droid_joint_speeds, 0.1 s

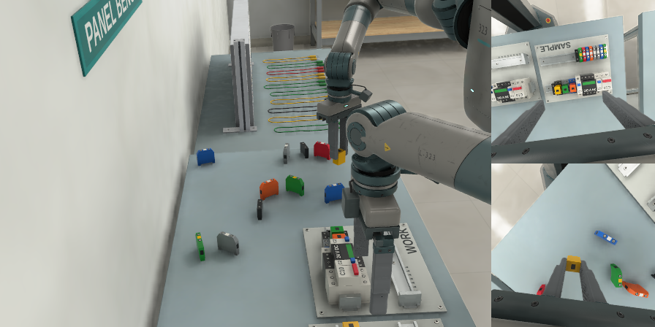R joints 56 88 -91 140 -119 69 -59, 297 -422 99, -1 0 -100, 89 45 -1, 28. L joints 96 56 -100 126 89 -84 60, 484 273 247, 0 0 -100, 17 98 0, 128. Torso joints 855. Base. Camera 766 928 834, -13 -87 -47, -98 18 -6

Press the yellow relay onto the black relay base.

[0.50, -0.84, -0.19, -0.20, 0.21, 0.38, 1.05, 1.00, 0.01, 0.01, 0.00, 0.02, 0.00, 0.00, 0.01, 0.00, -0.001, 0.000, 0.000, 0.00]
